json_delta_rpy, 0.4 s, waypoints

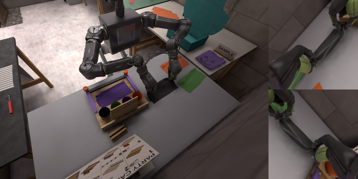R 549 -80 58, 2 -1 -100, 96 27 2, 0, tips 16 43 122, 23 57 125, 6 56 124, -10 43 56, -22 42 51. L 541 106 58, 1 0 -100, -97 26 -1, 0, tips 17 -43 121, 23 -58 124, 6 -58 123, -10 -43 56, -22 -42 51. Base. Camera 874 -416 725, -47 30 -83, 53 85 1

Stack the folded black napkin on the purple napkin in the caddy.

{"right": {"position": {"x": -23.6, "y": -4.0, "z": 41.7}, "rotation": {"roll": 0.0, "pitch": -1.1, "yaw": 0.5}, "thumb": {"thumb_x": 0.0, "thumb_y": 7.8, "thumb_z": -3.0}, "index": {"index_x": -1.0, "index_y": -6.2, "index_z": -2.1}, "middle": {"middle_x": -0.4, "middle_y": -3.6, "middle_z": -1.7}, "ring": {"ring_x": -0.2, "ring_y": 0.2, "ring_z": -0.4}, "little": {"little_x": 0.4, "little_y": 0.0, "little_z": 0.0}}, "left": {"position": {"x": -22.8, "y": -4.6, "z": 40.4}, "rotation": {"roll": 0.3, "pitch": -1.1, "yaw": -0.7}, "thumb": {"thumb_x": 0.1, "thumb_y": -5.1, "thumb_z": -1.9}, "index": {"index_x": -0.2, "index_y": 2.7, "index_z": -1.0}, "middle": {"middle_x": -0.1, "middle_y": 2.7, "middle_z": -1.1}, "ring": {"ring_x": -0.6, "ring_y": 0.6, "ring_z": -0.3}, "little": {"little_x": 0.6, "little_y": 0.6, "little_z": 0.6}}}
